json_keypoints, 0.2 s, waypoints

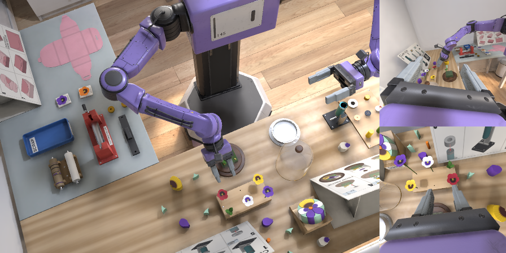R 596 -223 925, 62 6 -79, 10 -100 0, 46. L 500 137 1140, 7 -100 -7, -94 -4 -34, 94. Base. Camera 1009 -376 2332, -41 6 -91, 32 94 -8
{"right": {"points": [522.4, -230.1, 1019.2, 593.1, -190.4, 924.8, 599.4, -256.2, 925.0]}, "left": {"points": [492.4, 256.9, 1148.9, 446.7, 135.3, 1121.2, 553.9, 139.7, 1159.8]}, "base": [0.0, 0.0, 0.000]}

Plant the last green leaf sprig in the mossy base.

{"right": {"points": [587.4, -248.4, 1005.0, 659.2, -209.1, 911.2, 664.9, -275.0, 911.3]}, "left": {"points": [492.4, 256.8, 1149.0, 446.6, 135.2, 1121.3, 553.8, 139.5, 1159.9]}, "base": [-0.1, 0.0, 0.000]}
